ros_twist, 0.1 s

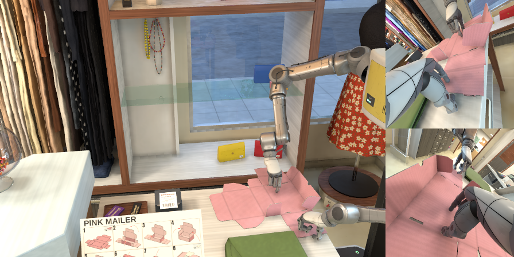R 482 -136 17, 0 2 -100, 4 100 2, 29, tips 13 19 134, 16 81 134, 7 47 78, -11 44 70. L 449 192 6, 8 -10 -99, -61 79 -13, 20, tips 16 -25 122, 18 -76 123, 7 -47 80, -11 -43 71. Base. Camera 1058 1336 1118, -11 -89 -45, -99 13 -3

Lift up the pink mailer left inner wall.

right_twist: {linear: {x: 0.000, y: 0.000, z: 0.000}, angular: {x: 0.00, y: 0.00, z: 0.00}}
right_gripper: {position: 0.014}
right_thumb: {thumb_x: 0.000, thumb_y: 0.000, thumb_z: 0.000}
right_index: {index_x: 0.000, index_y: 0.000, index_z: 0.000}
right_middle: {middle_x: 0.000, middle_y: 0.000, middle_z: 0.000}
right_ring: {ring_x: 0.000, ring_y: 0.000, ring_z: 0.000}
left_twist: {linear: {x: 0.006, y: -0.034, z: 0.001}, angular: {x: 0.00, y: 0.00, z: 0.00}}
left_gripper: {position: 0.021}
left_thumb: {thumb_x: 0.000, thumb_y: 0.000, thumb_z: 0.000}
left_index: {index_x: 0.000, index_y: 0.000, index_z: 0.000}
left_middle: {middle_x: 0.000, middle_y: 0.000, middle_z: 0.000}
left_ring: {ring_x: 0.000, ring_y: 0.000, ring_z: 0.000}
cmd_vel: {linear: {x: 0.000, y: 0.000}, angular: {z: 0.00}}
